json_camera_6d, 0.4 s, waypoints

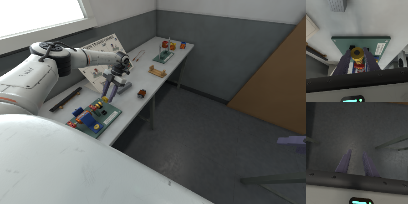R 461 145 338, 25 32 92, 82 44 -37, 38. L -289 -22 637, -46 83 30, 83 53 -18, 43. Base. Head 25 50. Camera 544, 0 -64 -77
{"right": {"position": [0.461, 0.145, 0.338], "rotation": [0.522, -0.839, 0.154, 0.817, 0.440, -0.373], "gripper": 0.038}, "left": {"position": [-0.289, -0.022, 0.637], "rotation": [0.303, -0.164, 0.939, 0.832, 0.526, -0.176], "gripper": 0.043}, "base": [0.000, 0.000, 0.000], "head": [0.436, 0.872]}

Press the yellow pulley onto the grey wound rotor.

{"right": {"position": [0.461, 0.145, 0.338], "rotation": [0.522, -0.839, 0.154, 0.817, 0.440, -0.373], "gripper": 0.038}, "left": {"position": [-0.291, -0.021, 0.635], "rotation": [0.303, -0.165, 0.939, 0.833, 0.525, -0.176], "gripper": 0.024}, "base": [0.000, 0.000, 0.000], "head": [0.435, 0.872]}
